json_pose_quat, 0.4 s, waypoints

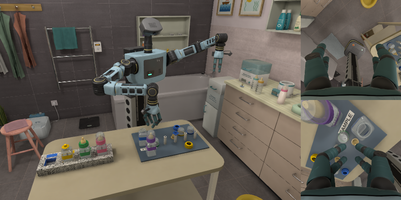R 425 -291 146, 0 -1 -100, -99 -16 0, 20, tips 19 -18 131, 19 18 131, -19 18 131, -19 -18 131. L 428 364 369, 0 0 -100, 52 -86 0, 112, tips 19 66 131, 19 -66 131, -19 -66 131, -19 66 131. Base. Camera 1149 -941 757, -68 60 -42, 66 75 0
{"right": {"position": [0.425, -0.291, 0.146], "rotation": [0.003, 0.761, -0.649, 0.001], "gripper": 0.020, "thumb": [0.019, -0.018, 0.131], "index": [0.019, 0.018, 0.131], "middle": [-0.019, 0.018, 0.131], "ring": [-0.019, -0.018, 0.131]}, "left": {"position": [0.428, 0.364, 0.369], "rotation": [0.001, -0.963, -0.268, 0.000], "gripper": 0.112, "thumb": [0.019, 0.066, 0.131], "index": [0.019, -0.066, 0.131], "middle": [-0.019, -0.066, 0.131], "ring": [-0.019, 0.066, 0.131]}, "base": [0.000, 0.000, 0.000]}

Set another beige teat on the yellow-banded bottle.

{"right": {"position": [0.466, -0.168, 0.106], "rotation": [0.003, 0.968, -0.252, 0.001], "middle": [-0.019, 0.019, 0.131], "ring": [-0.019, -0.019, 0.131]}, "left": {"rotation": [0.001, -0.964, -0.265, 0.000]}}
